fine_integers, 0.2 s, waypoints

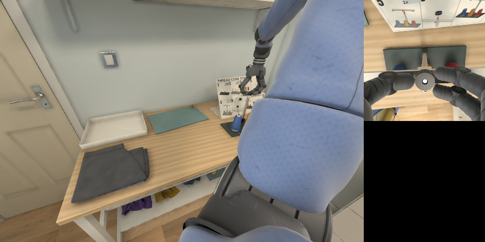R 262 -965 1005, 0 0 -100, -66 -75 0, 27, tips 0 -26 158, 15 24 160, -15 24 160. Base. Head -52 33. Camera 107 -78 1325, 52 -65 -55, -78 -62 0
26197,-96486,100499,-29373,11096,35,2741,0,-2576,15843,1517,2426,16023,-1517,2404,16021,0,0,0,-9011,5801

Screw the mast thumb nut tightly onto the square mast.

26184,-96554,100455,-29350,11153,30,1838,0,-2076,15843,1517,1926,16023,-1517,1903,16021,0,2,0,-8984,5801
